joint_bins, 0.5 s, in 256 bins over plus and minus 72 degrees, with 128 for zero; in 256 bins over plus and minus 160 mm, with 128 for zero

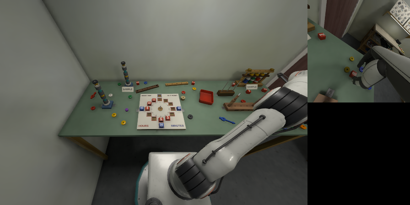R joints 58 44 60 -43 56 34, 436 -712 842, 0 0 -100, -5 -100 0, 24, tips 22 35 177, 21 99 178, 9 62 105, -14 57 94, -30 55 84. Torso joints 348. Base. Head 0 50. Camera 18 154 1410, 64 0 -77, 0 -100 0

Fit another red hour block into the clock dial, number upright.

128 129 133 127 122 133 34 128 131 128 128 125 129 128 128 129 127 128 128 128 128 129 128 128 128 128 128 128
